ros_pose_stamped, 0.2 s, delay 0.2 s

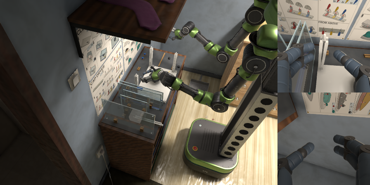R 656 -413 1048, 88 -33 -33, 35 1 94, 36, tips 0 -27 145, 12 26 146, -12 26 146. L 678 139 1038, 88 -1 -47, -1 -100 0, 36, tips 0 27 146, 12 -26 146, -12 -26 146. Base. Camera 323 1136 2105, 24 -60 -76, -93 -36 0
right_pose: {position: {x: 0.6560, y: -0.4131, z: 1.0482}, orientation: {x: 0.639, y: 0.507, z: 0.298, w: 0.497}}
right_gripper: {position: 0.0359}
right_thumb: {thumb_x: 0.0000, thumb_y: -0.0268, thumb_z: 0.1452}
right_index: {index_x: 0.0115, index_y: 0.0263, index_z: 0.1464}
right_middle: {middle_x: -0.0115, middle_y: 0.0263, middle_z: 0.1463}
left_pose: {position: {x: 0.6782, y: 0.1391, z: 1.0375}, orientation: {x: 0.858, y: -0.002, z: 0.514, w: 0.003}}
left_gripper: {position: 0.0360}
left_thumb: {thumb_x: 0.0000, thumb_y: 0.0274, thumb_z: 0.1456}
left_index: {index_x: 0.0115, index_y: -0.0257, index_z: 0.1462}
left_middle: {middle_x: -0.0115, middle_y: -0.0257, middle_z: 0.1465}
base: {forward: 0.0000, left: 0.0000, turn_left: 0.000}

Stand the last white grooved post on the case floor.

right_pose: {position: {x: 0.6566, y: -0.4132, z: 1.0479}, orientation: {x: 0.639, y: 0.506, z: 0.298, w: 0.497}}
right_gripper: {position: 0.0362}
right_thumb: {thumb_x: 0.0000, thumb_y: -0.0267, thumb_z: 0.1452}
right_index: {index_x: 0.0115, index_y: 0.0270, index_z: 0.1464}
right_middle: {middle_x: -0.0115, middle_y: 0.0270, middle_z: 0.1463}
left_pose: {position: {x: 0.6749, y: 0.1391, z: 1.0390}, orientation: {x: 0.858, y: -0.002, z: 0.514, w: 0.003}}
left_gripper: {position: 0.0362}
left_thumb: {thumb_x: 0.0000, thumb_y: 0.0275, thumb_z: 0.1456}
left_index: {index_x: 0.0115, index_y: -0.0258, index_z: 0.1462}
left_middle: {middle_x: -0.0115, middle_y: -0.0259, middle_z: 0.1464}
base: {forward: 0.0002, left: 0.0000, turn_left: 0.000}
